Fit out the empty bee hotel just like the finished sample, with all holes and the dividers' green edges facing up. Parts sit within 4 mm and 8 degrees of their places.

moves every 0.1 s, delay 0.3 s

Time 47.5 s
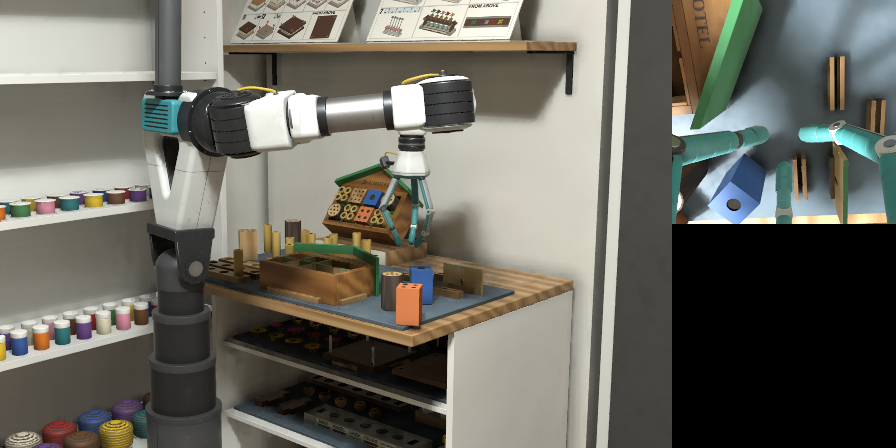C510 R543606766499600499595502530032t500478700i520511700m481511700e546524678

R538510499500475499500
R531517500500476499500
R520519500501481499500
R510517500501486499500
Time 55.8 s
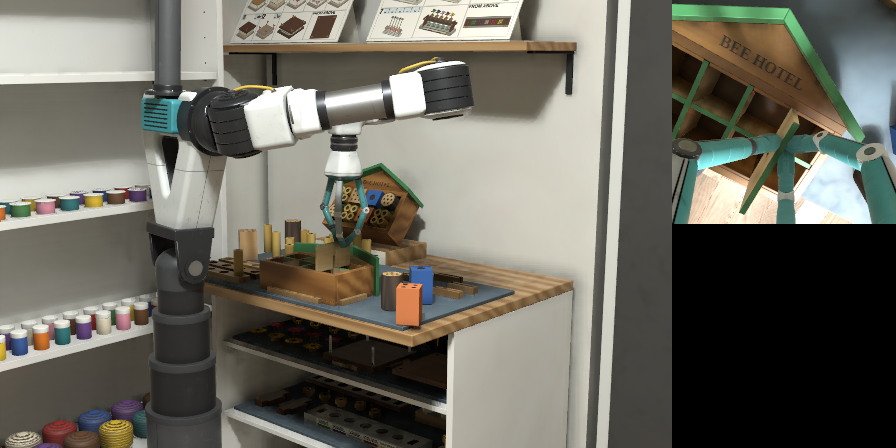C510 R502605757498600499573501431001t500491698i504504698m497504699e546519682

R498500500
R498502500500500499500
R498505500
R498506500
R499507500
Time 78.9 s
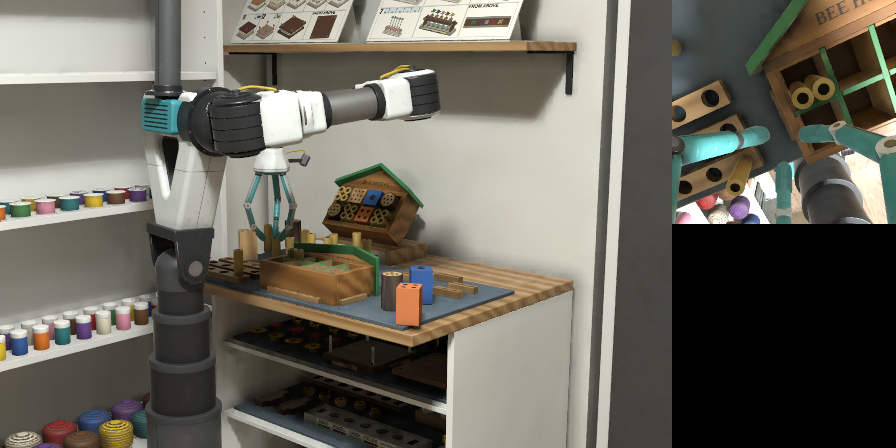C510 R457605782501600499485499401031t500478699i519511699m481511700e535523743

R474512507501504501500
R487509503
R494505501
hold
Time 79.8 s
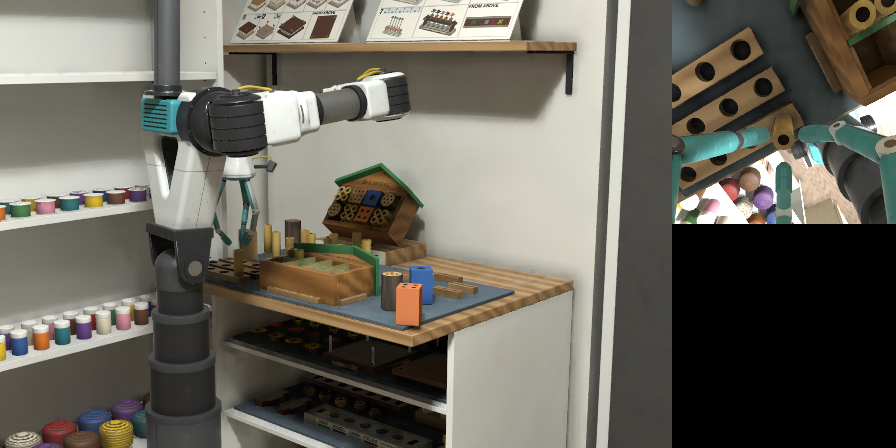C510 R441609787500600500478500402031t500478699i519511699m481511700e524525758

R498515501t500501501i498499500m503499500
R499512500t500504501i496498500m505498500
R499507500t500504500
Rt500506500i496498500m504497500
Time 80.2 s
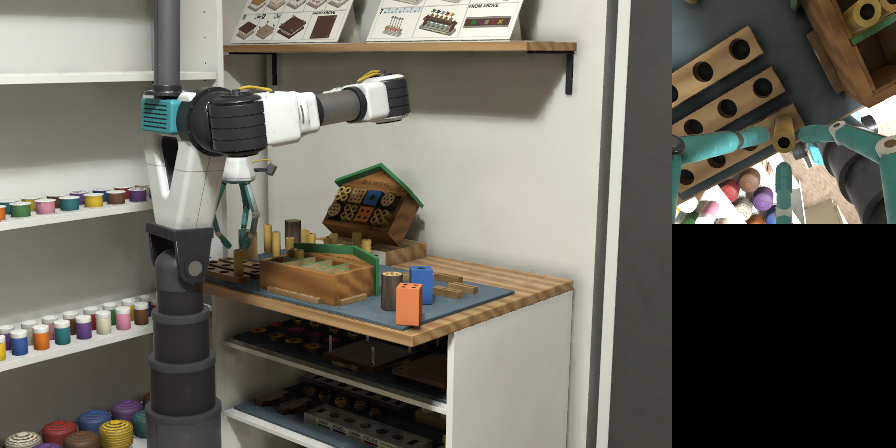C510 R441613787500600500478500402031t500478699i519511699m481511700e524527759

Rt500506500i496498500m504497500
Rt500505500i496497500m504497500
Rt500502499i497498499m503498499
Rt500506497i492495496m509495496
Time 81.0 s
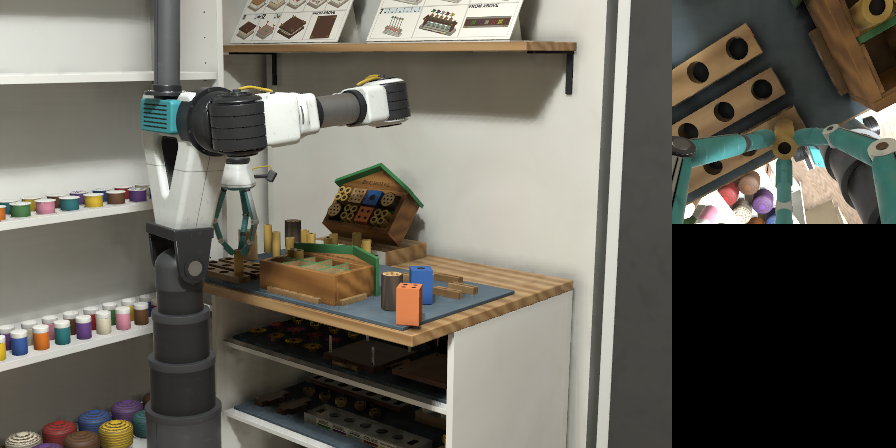C510 R441615787500600500478500402018t500485699i514508699m487508699e524528759

R500472500500502500500
R502459500500505500500
R511449498500509500500
R522445497500512499500
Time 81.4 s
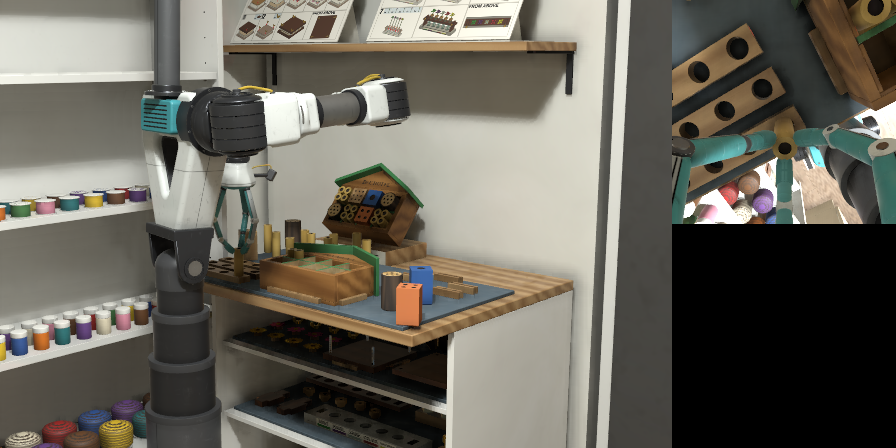C510 R441613787500600500478500402017t500486699i513508699m488508699e524526759

R536452494500513499500e524471459
R549463492500514499500
R558478490500514500500
R563489490500514500500
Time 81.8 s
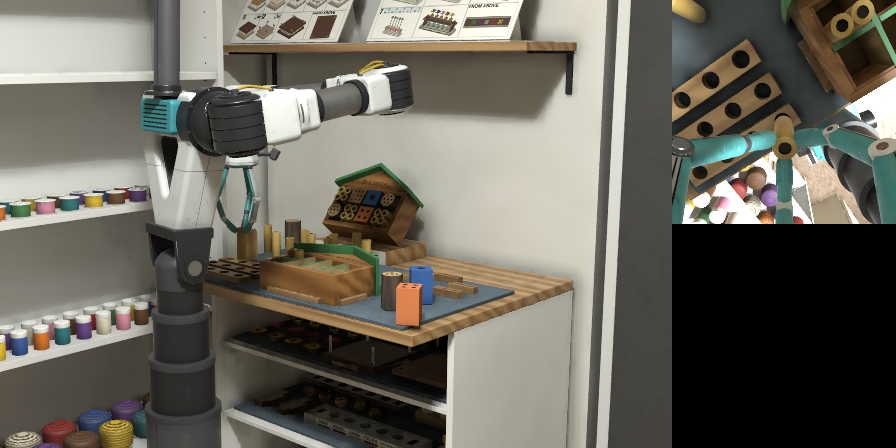C510 R446598787500600500469500405017t500486699i513508699m488508699e528517752

R562496490500513500500
R556500491499512499500
R542503493499509499500
R527506496499507499500
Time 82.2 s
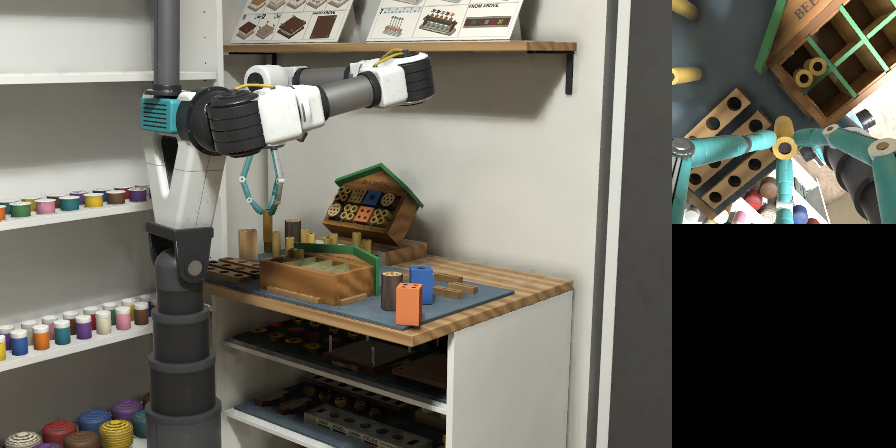C510 R464591784500600501455501411017t500486699i513508699m488508699e539516732

R513505498
R505503500500502499500
hold
hold
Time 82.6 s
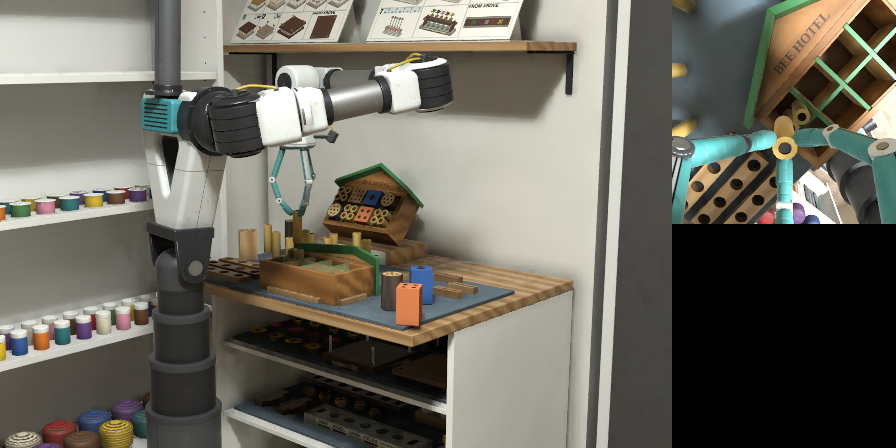C510 R478592782500600500446500416017t500486699i513508699m488508699e543518723

hold
R498502501499500499500
R497506502498500498500
R497516502
R497525502498500499500
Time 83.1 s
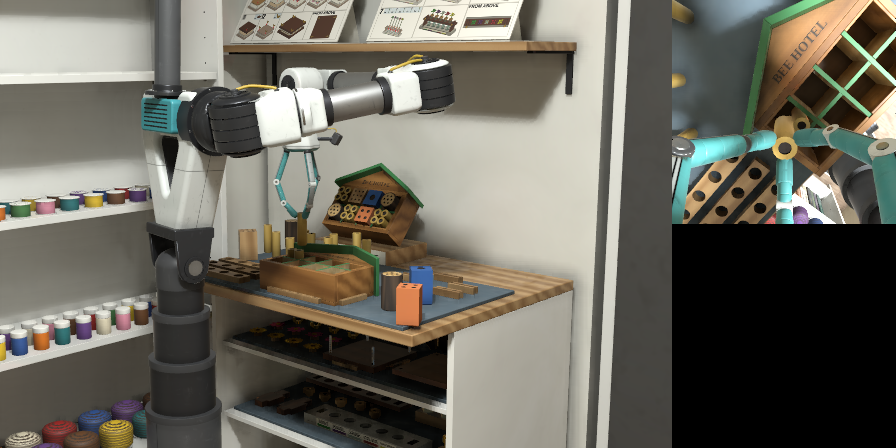C510 R479592782501600500445500416017t500486699i513508699m488508699e543518723

R497532503
R496534504
R494532506
R493529507i486491494
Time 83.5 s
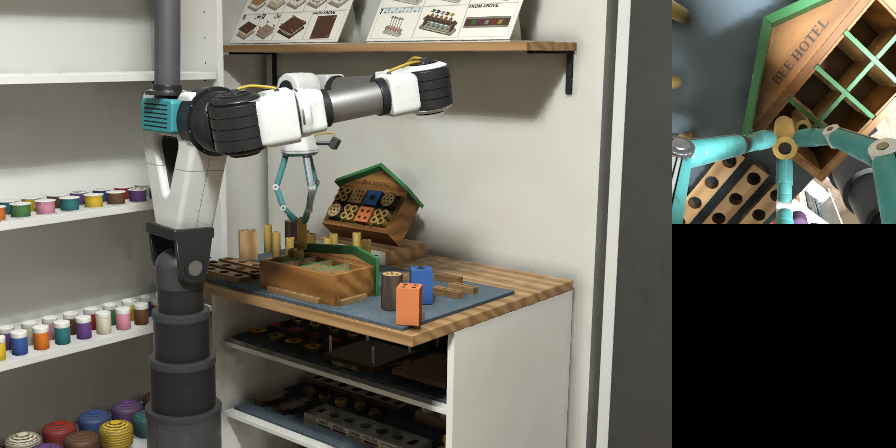C510 R478598782502600498445499416017t500486699i513508699m488508699e542521726

R494523505
R496517503t500507498i489493496m510494496
R498511501t500502499i496498499m504498499
Rt500499500i501500500m499500500
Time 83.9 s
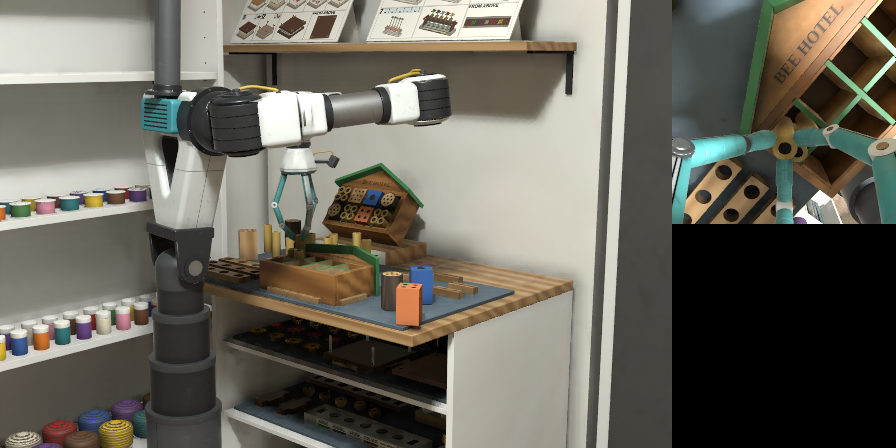C510 R477608784502600497445499416017t500486699i513508699m488508699e542527729

Rt500499500i501501500m499501500
Rt500499500i502501500m498501500
R499500500t500498500i502501500m498501500
Rt500497500i502501500
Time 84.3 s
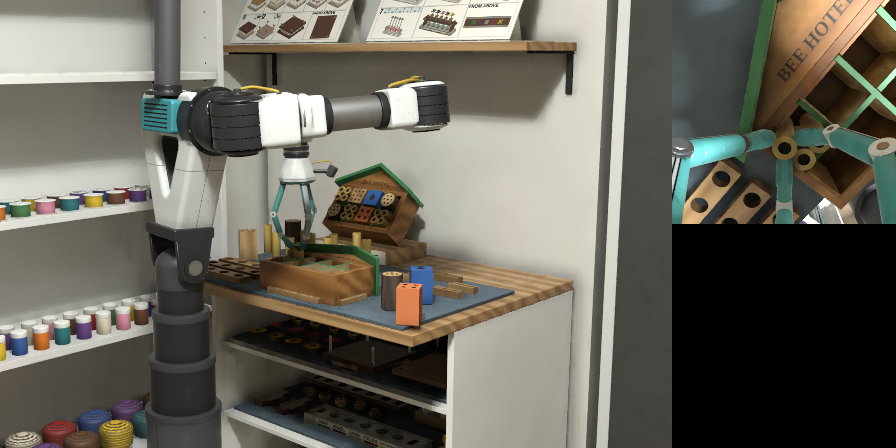C510 R477612785502600497445499416020t500484699i515509699m486508699e542529730

Rm498501500
Rt500498500
hold
Rm499500500
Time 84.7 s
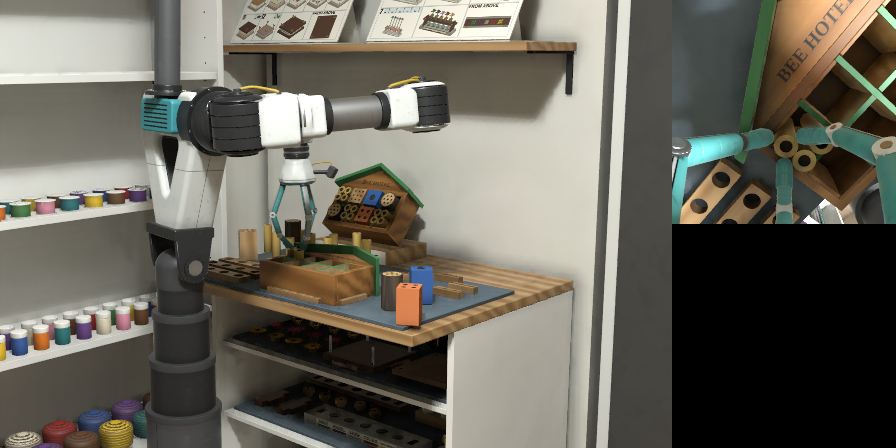C510 R477612785502600498445499416025t500482699i517510699m484509700e542529729

R498495501
R498488501
R497480508
R495474518t500499500i501500500m499501500e495485510
R493476535501499500500t500497500i502501500m498501500e490486521
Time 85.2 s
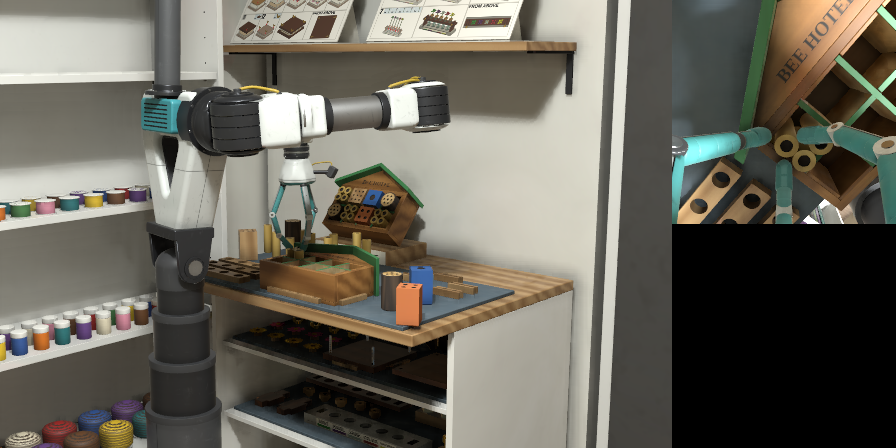C510 R477611785502600498445499416027t500480699i517510699m483510700e542528730

R490484552e484490534
R488491565501499501500
R486497571501500501500
R486501570502500501500
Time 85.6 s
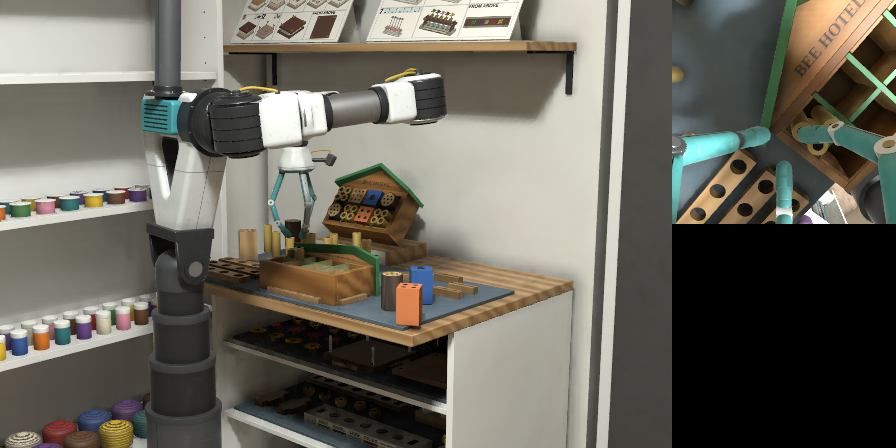C510 R475604793502600498446500416031t500478699i519511699m481511700e539524736

R487505566502500501500
R489510552
R493515534
R496514517
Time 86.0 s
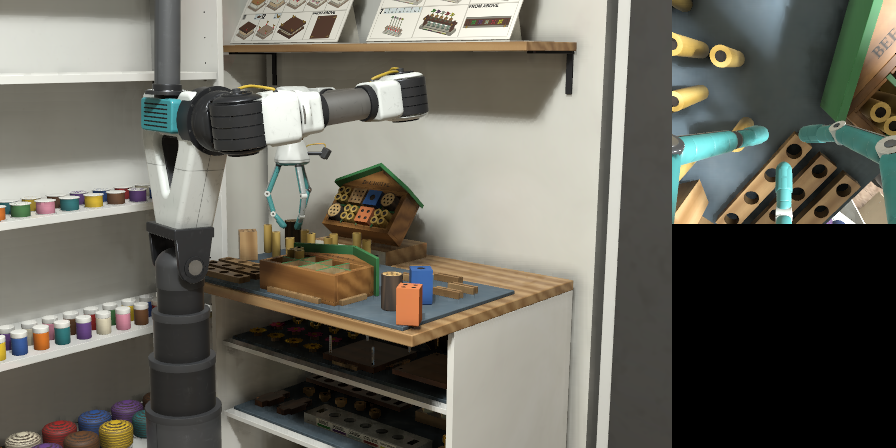C510 R471604815501600499446499416032t500477699i519511699m481511700e530525751

hold
hold
hold
R499500500
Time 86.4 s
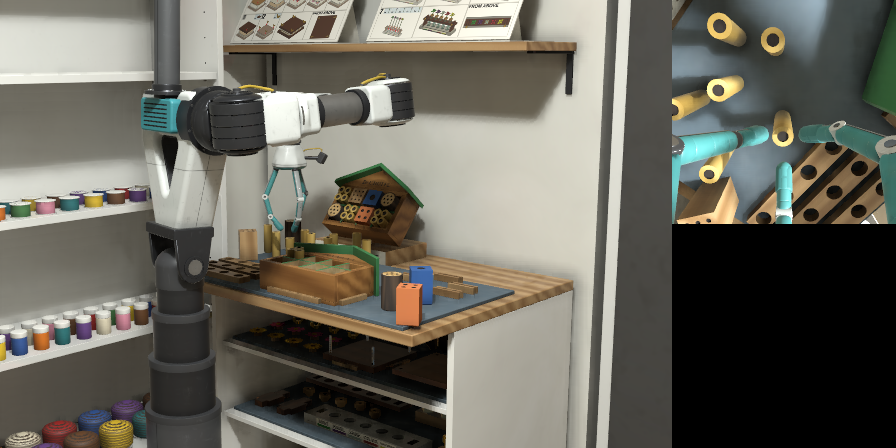C510 R470608824500600499446499416032t500477699i519511699m481511700e526528756

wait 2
R499503500
R499509500501500500500
R499514499
R499517499m501500500
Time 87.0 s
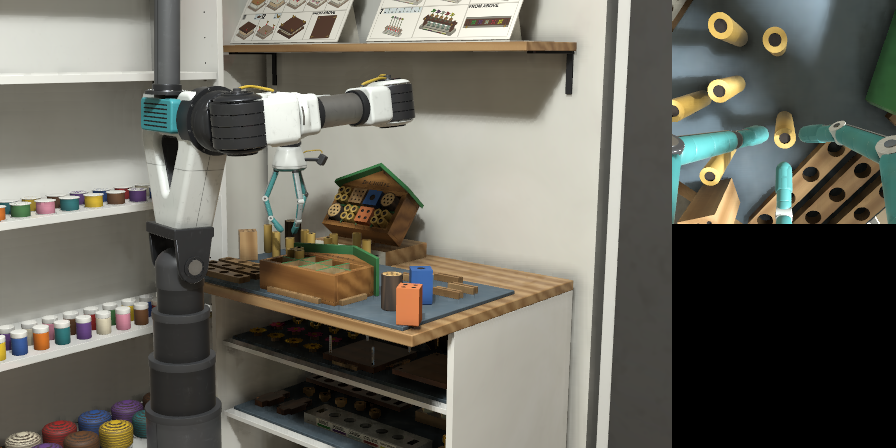C510 R470609824500600500446500416032t500477699i519511699m481511700e526528756

R499514500t500504500i496497500m505497500
R498509501
R498504501t500504500i496498500m505497500
Rt500504500i496498500m505497500
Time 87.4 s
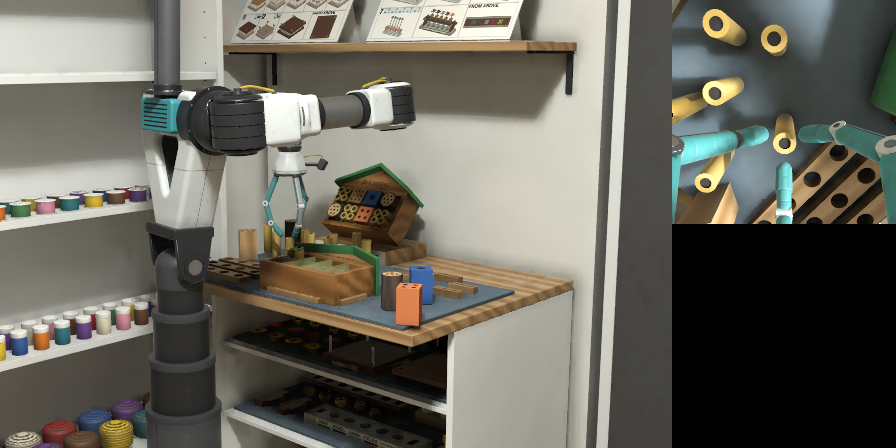C510 R470613824500600500446500416032t500477699i519511699m481511700e527531756

Rt500504500i496498500m505497500
Rt500504500i496498500m501500500
R499500500t500503499i495497498m505497498
Rt500506498i490494496m511494496
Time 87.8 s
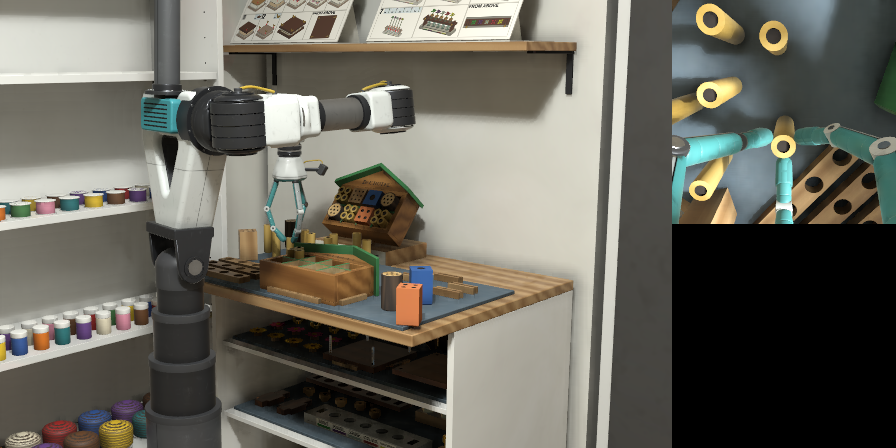C510 R470615824500600501446501416020t500483699i515508700m487507700e527532756

Rt500510496i486491494m516491493
Rt500506498i491495497m511494496
R499498500m510494496
R499492500t500506498i491495496
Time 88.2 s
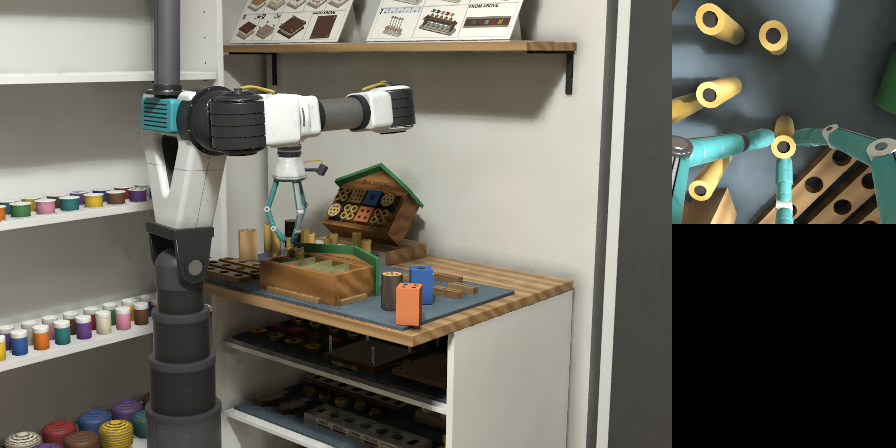C510 R470615824500600501446501416018t500484699i513508699m488507700e527532756

R499482500i490494496
R499466498
R500452492t500507498
R504445479t500508498m511494496
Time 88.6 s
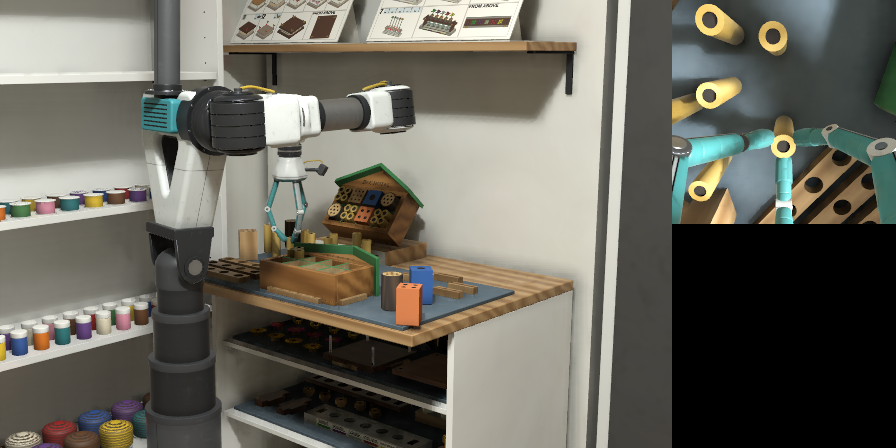C510 R470614824500600501446500416018t500483699i513508699m488507699e527531756

R508446465i489494496
R512458450
R515471439
R516484432t500509497i488493495m513493495
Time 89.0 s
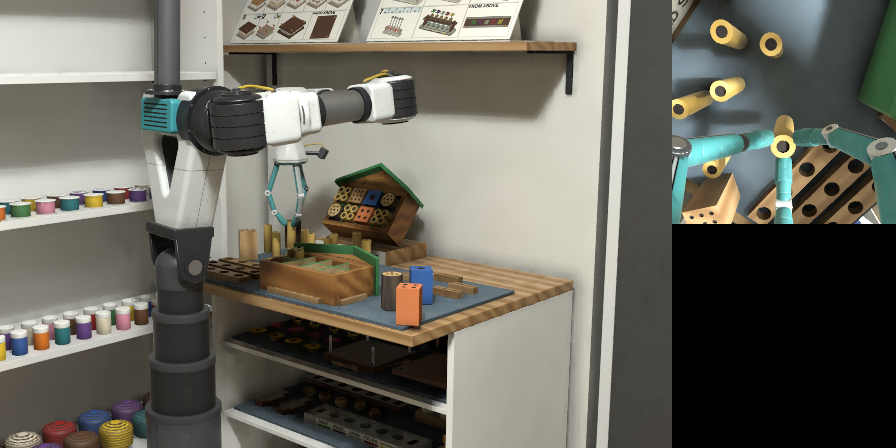C510 R471600820500600501446501416018t500483699i513507699m488506699e530522751

R517492430t500510497i487492495m514493495
R516498432499501499500
R515501438
R510504453
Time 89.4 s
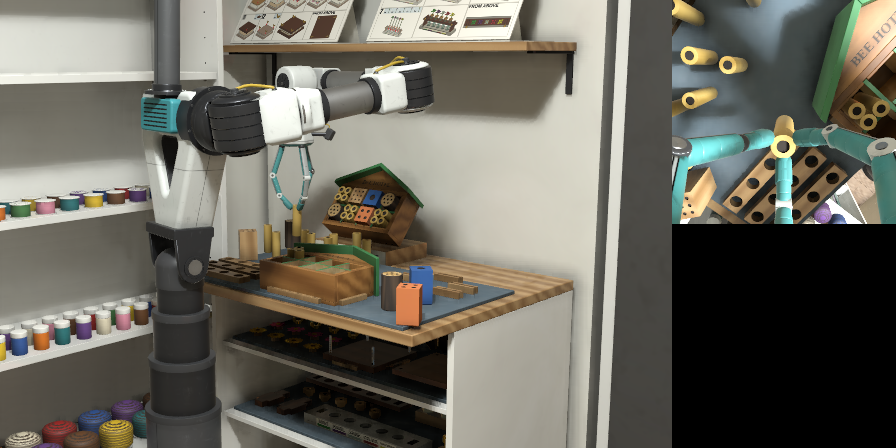C510 R476591802500600502446501416017t500484699i513507699m488506699e539519734

R506505469
R502505484
hold
hold
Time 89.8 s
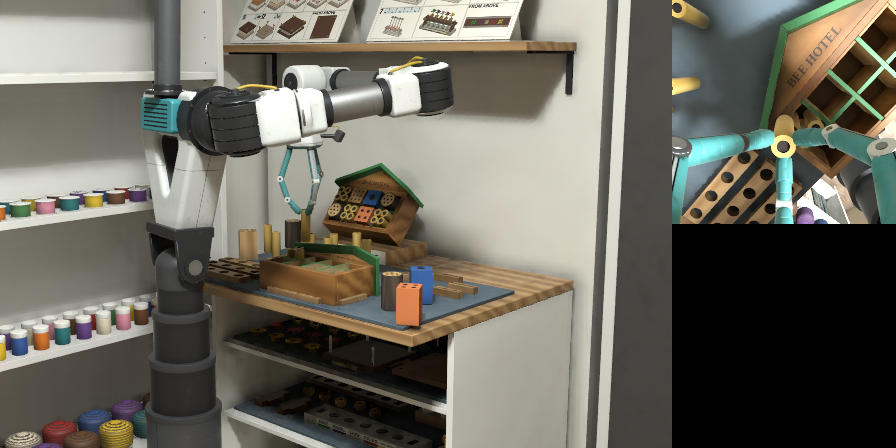C510 R481592783501600502445502416017t500484699i513507699m488507699e544520720

hold
hold
R498500500
R497502500500500498500e500498500
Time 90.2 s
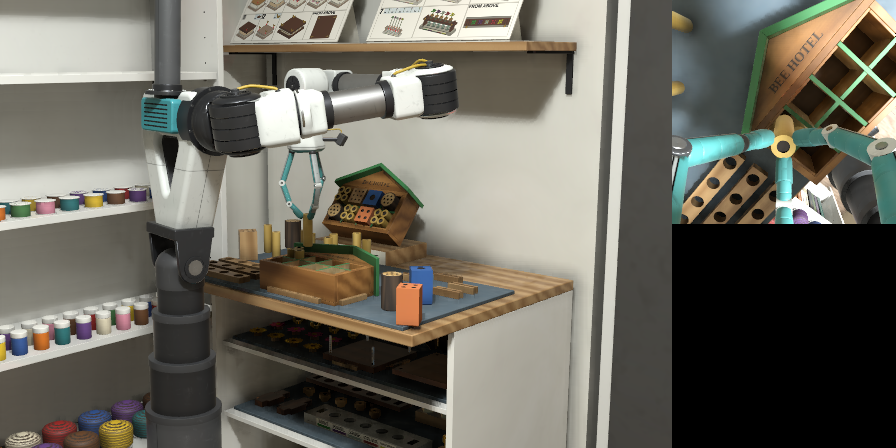C510 R482593780501600501445501416017t500484699i513507699m488507699e544520719

R496505499e499497501
R496506500
R497506500
R497507500
R497507500
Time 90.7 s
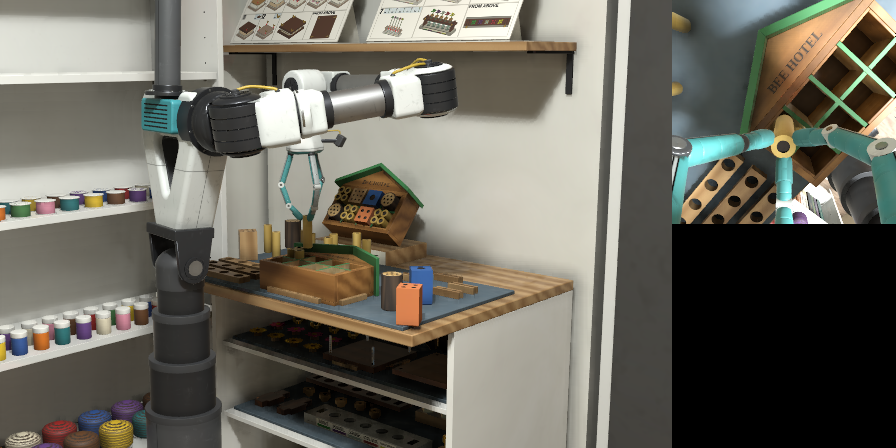C510 R481594780502600501446502416017t500484699i513507699m488507699e544519720

R496507500m513492495
R496506500
R497507500
R498507500
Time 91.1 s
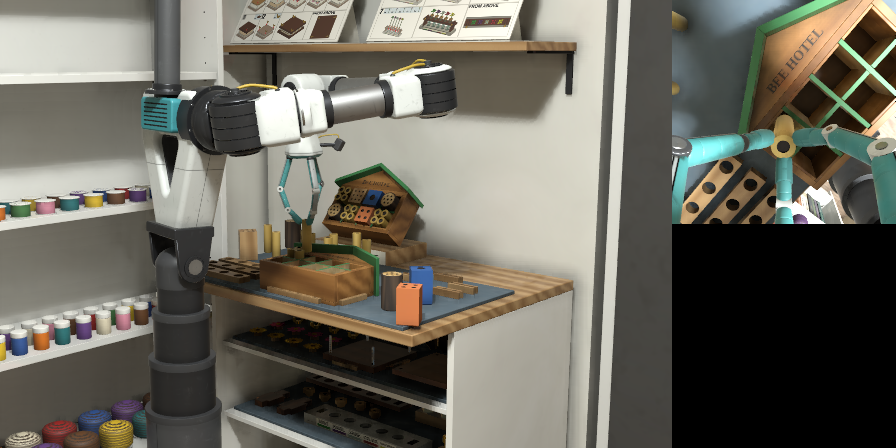C510 R481596780502600501445502416017t500484699i513507699m488507699e544521720

R498507500
R498507500
R498505500
R499503500
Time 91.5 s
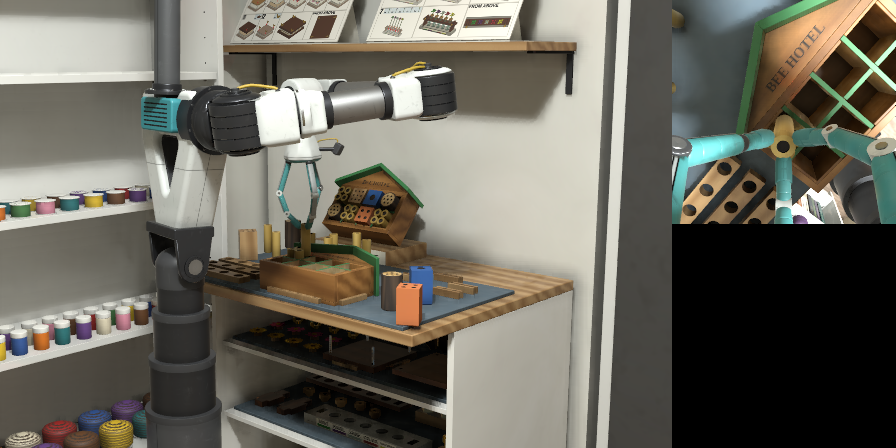C510 R480599780502600501445502416017t500484699i513507699m488506699e544522721

hold
hold
hold
R498505500
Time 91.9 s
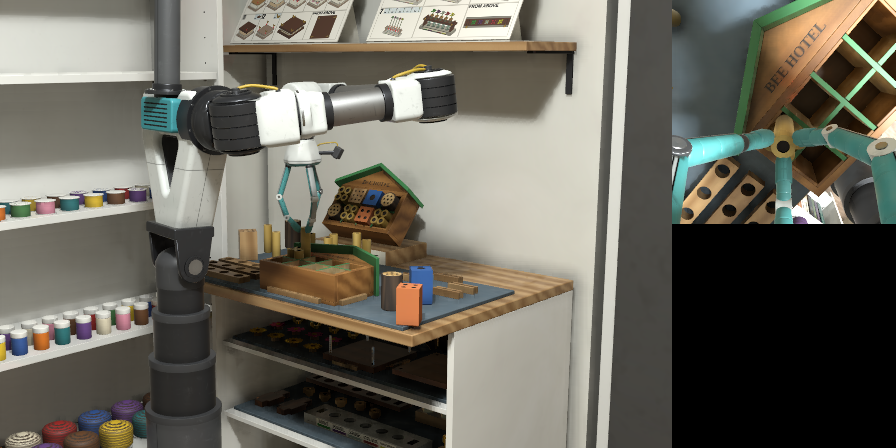C510 R480601780502600501445502416017t500484699i513507699m488506699e544523721

R499511500
R499518500
R499523501
R499522500
R499518501t500507498i490494497m510494496
